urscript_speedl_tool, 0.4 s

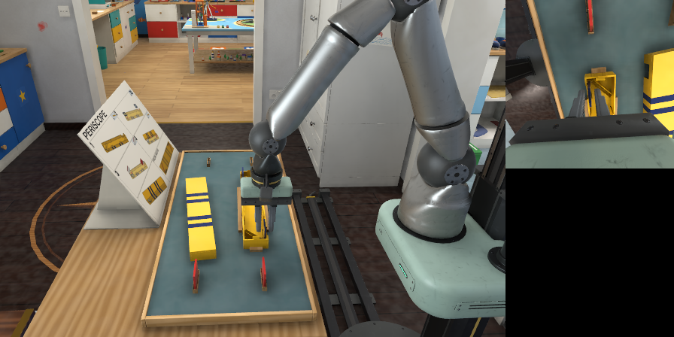R 34 547 707, 0 100 1, -100 0 -5, 18. Camera 609, 1 49 87, 100 -1 0

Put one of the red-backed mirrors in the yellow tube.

speedl(in_tool([0.008, 0.000, -0.074, 0.00, 0.00, 0.00]), a=5)
rq_move(214)
